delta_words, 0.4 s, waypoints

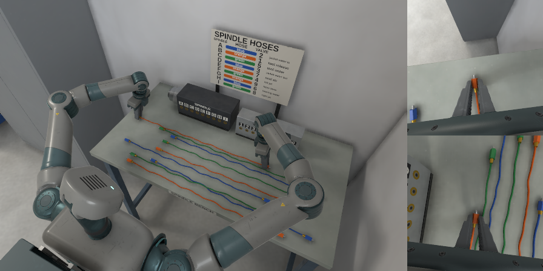R 278 988 691, 15 98 -8, -45 0 -89, 15. L -357 990 1017, -23 97 11, 44 0 90, 15. Base. Camera 1006, 0 75 66, 100 0 0

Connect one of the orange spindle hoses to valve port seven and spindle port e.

R right 1 up 10 away 1 tipaway 0 close 14 L right 1 up 14 cw 1 close 15 B499500500
